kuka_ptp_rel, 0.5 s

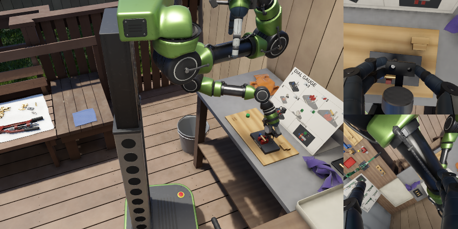R joints -22 81 135 36 114 -31, 263 -213 1601, 2 0 -100, 23 97 0, 126, tips 0 -75 146, 12 74 147, -12 74 147. L joints -20 14 78 27 -58 111, 610 15 955, 30 10 -95, 26 -96 -2, 46, tips 0 31 145, 12 -32 146, -12 -32 147. Torso joints 808. Base. Camera 5 -1002 2017, 6 75 -66, 100 -9 -1

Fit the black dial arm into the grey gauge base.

L: PTP_REL {A1 0.06, A2 0.20, A3 -2.14, A4 0.62, A5 1.70, A6 -1.12}
L: GRIP(31.1)
